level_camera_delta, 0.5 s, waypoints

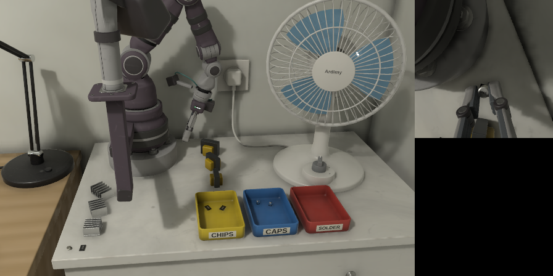R -54 436 908, -34 94 2, 5 0 100, 12. Camera 1263, 0 44 90, 100 0 0

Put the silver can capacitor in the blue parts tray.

R503490500500500500497
